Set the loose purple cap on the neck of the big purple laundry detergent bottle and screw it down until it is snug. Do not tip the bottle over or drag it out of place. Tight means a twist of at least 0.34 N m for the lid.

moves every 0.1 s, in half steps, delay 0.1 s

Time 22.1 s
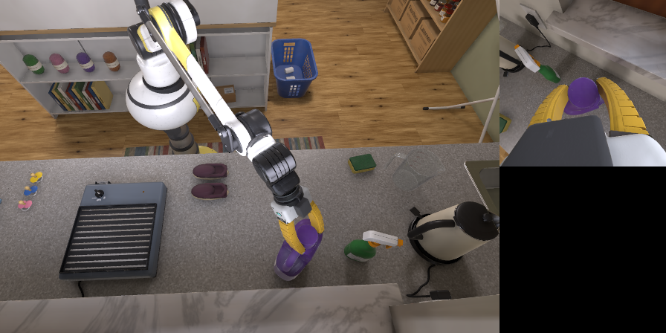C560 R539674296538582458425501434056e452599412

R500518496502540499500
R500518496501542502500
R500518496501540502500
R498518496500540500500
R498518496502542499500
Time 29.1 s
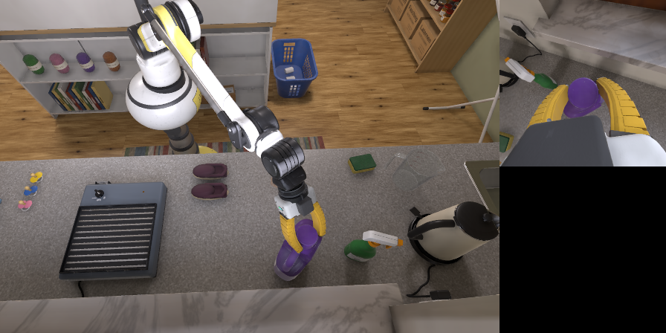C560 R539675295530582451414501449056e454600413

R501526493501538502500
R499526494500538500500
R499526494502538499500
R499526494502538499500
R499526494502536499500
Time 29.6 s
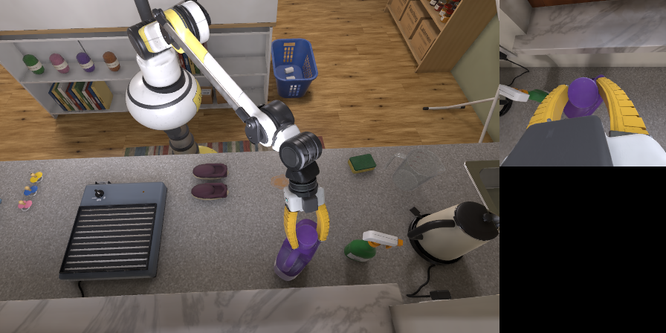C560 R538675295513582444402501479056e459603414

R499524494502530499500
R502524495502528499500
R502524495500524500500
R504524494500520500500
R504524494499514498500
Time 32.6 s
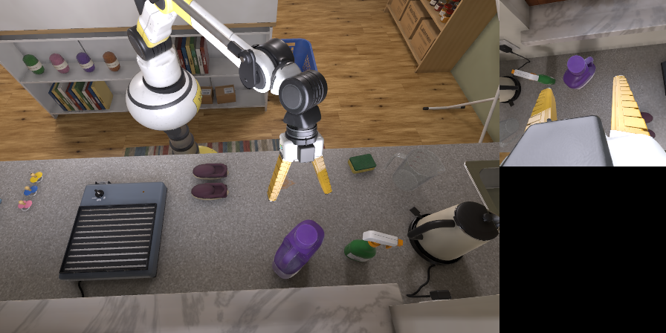C560 R531650317506589455401500486111e452584428

hold
hold
hold
hold
hold
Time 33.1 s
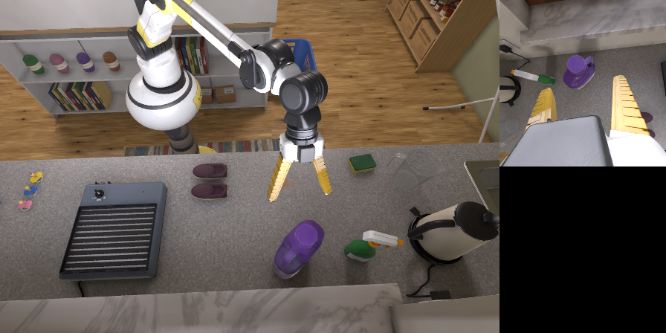C560 R531651317506589455401500486111e452584428

hold
hold
hold
hold
hold
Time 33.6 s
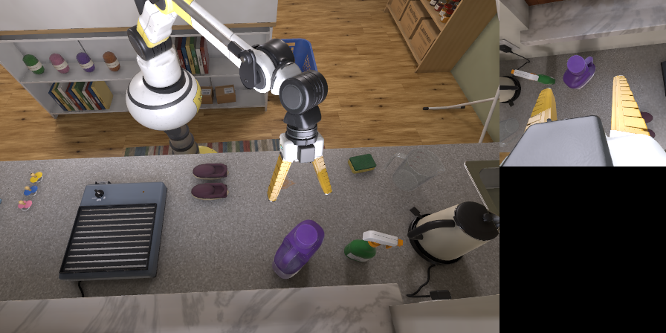C560 R531651317506589455401500486111e452584428

done
